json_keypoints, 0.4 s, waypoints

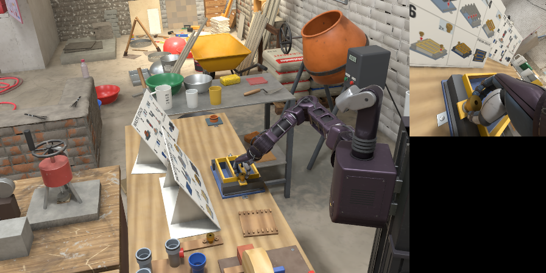R 461 -279 91, 0 0 -100, 88 -47 0, 26, tips 10 18 104, 20 58 105, 4 56 104, -9 36 47, -18 35 43. Base. Camera 225 1069 1031, 24 -84 -48, -97 -25 -6
{"arm": {"points": [461.3, -279.4, 210.7, 440.5, -268.5, 90.8, 481.4, -290.2, 90.7], "thumb": [10.0, 18.1, 104.3], "index": [20.4, 58.2, 105.3], "middle": [4.1, 55.9, 104.5], "ring": [-8.6, 35.8, 46.9], "little": [-18.1, 34.7, 42.8]}, "base": [0.0, 0.0, 0.000]}

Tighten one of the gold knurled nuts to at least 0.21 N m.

{"arm": {"points": [461.7, -278.5, 211.2, 437.4, -265.9, 91.3, 485.0, -291.0, 91.1], "thumb": [12.8, 16.2, 104.3], "index": [20.4, 62.6, 105.4], "middle": [5.3, 62.6, 105.5], "ring": [-8.5, 34.0, 52.9], "little": [-18.1, 33.2, 47.0]}, "base": [0.0, 0.1, 0.000]}
